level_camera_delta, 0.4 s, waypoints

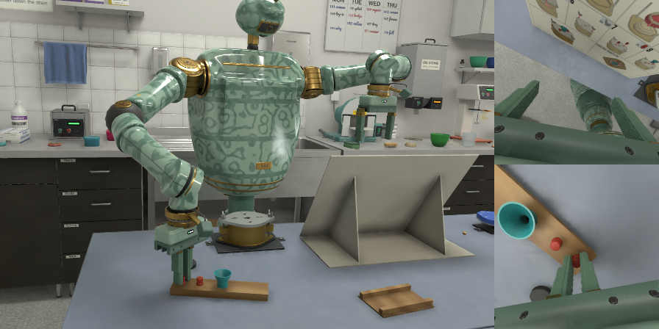R -121 412 780, 1 100 0, -59 0 -80, 12. L 391 148 1200, 0 100 0, -87 0 -49, 110. Base. Camera 443, 1 20 98, 100 -4 0

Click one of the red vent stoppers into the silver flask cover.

R504409510500496500495 L500500500 B500500500
